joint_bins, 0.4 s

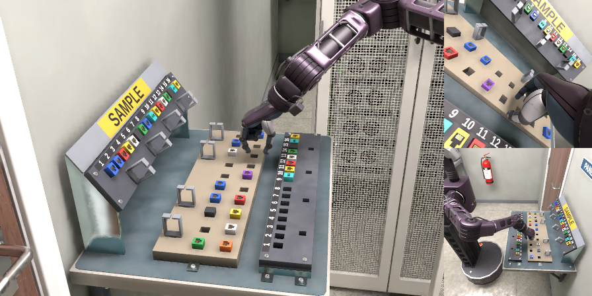R joints 102 50 -122 105 54 -48 72, 553 -195 55, 0 0 -100, 100 3 0, 16, tips 12 20 105, 12 59 105, 5 37 62, -8 34 56, -18 33 50. Torso joints 655. Base. Camera 380 789 597, 22 -85 -47, -97 -23 -5

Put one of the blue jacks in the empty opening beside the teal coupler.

123 126 127 69 177 158 59 49 128 128 128 128 128 128 128 128 128 128 128 128 128 128 128 128 128 128 128
